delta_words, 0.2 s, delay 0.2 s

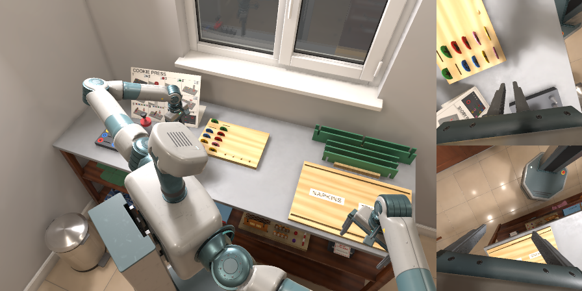R 419 997 391, 0 100 0, -60 0 80, 128. L -249 1212 1115, 0 100 0, -58 0 -81, 21. Base. Camera 1330, -3 77 64, 100 4 0

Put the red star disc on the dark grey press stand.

R right 0 L right 115 up 2 away 9 ccw 8 B500500500
